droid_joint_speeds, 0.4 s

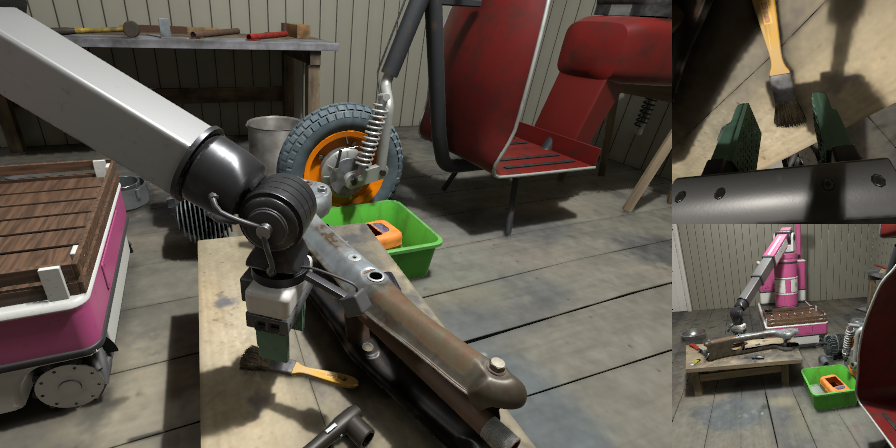R joints 32 63 229 232 0 -63 2, 699 -473 286, 0 1 -100, -57 -82 -1, 48. Camera 615 -859 666, 32 82 -47, 94 -34 4

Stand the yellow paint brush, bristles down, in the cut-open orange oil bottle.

[0.00, -0.09, 0.024, 0.024, 0.00, 0.09, 0.00, 0.53]
